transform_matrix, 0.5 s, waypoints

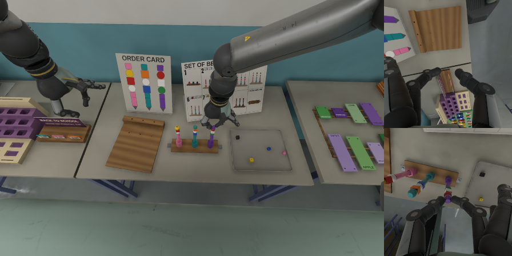R 483 -71 196, -1 0 -100, 30 -95 0, 11, tips 0 -15 145, 23 95 135, 0 14 146, -23 93 137. L 446 377 334, 0 -1 -100, -95 30 0, 27, tips 0 23 144, 23 -100 131, 0 -22 146, -23 -102 129. Base. Head 2 59. Camera 124 4 764, 52 2 -86, 4 -100 0
right matrix: 0.954 0.298 -0.011 0.483 0.298 -0.954 0.002 -0.071 -0.010 -0.005 -1.000 0.196; gripper: 0.011; thumb: 0.000 -0.015 0.145; index: 0.023 0.095 0.135; middle: 0.000 0.014 0.146; ring: -0.023 0.093 0.137
left matrix: -0.298 -0.955 0.002 0.446 -0.954 0.298 -0.008 0.377 0.007 -0.004 -1.000 0.334; gripper: 0.027; thumb: 0.000 0.023 0.144; index: 0.023 -0.100 0.131; middle: 0.000 -0.022 0.146; ring: -0.023 -0.102 0.129
base: 0.000 0.000 0.000
head: 0.035 1.023

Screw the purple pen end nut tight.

right matrix: 0.998 0.055 -0.011 0.481 0.055 -0.999 0.004 -0.073 -0.011 -0.005 -1.000 0.194; gripper: 0.000; thumb: 0.000 -0.002 0.140; index: 0.023 0.083 0.142; middle: 0.000 -0.005 0.138; ring: -0.023 0.079 0.145
left matrix: -0.298 -0.955 0.002 0.446 -0.955 0.298 -0.007 0.377 0.006 -0.004 -1.000 0.334; index: 0.023 -0.103 0.129
